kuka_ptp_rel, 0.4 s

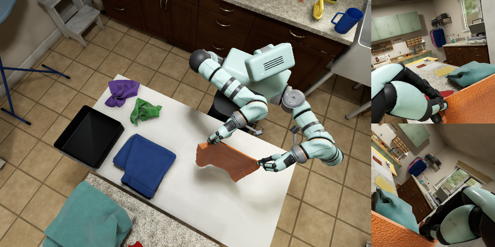R joints 155 36 -97 84 120 -130 143, 550 -30 1247, 46 -29 -84, 72 -43 55, 0, tips 10 40 103, 17 34 102, 2 45 108. L joints 90 69 -18 102 113 -89 80, 540 158 1244, 18 -62 -77, -93 15 -34, 0, tips 18 -38 104, 18 -44 106, 5 -26 98. Torso joints 159. Base. Camera 806 -24 2014, -34 -16 -93, -46 89 1

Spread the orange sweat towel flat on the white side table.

; hold
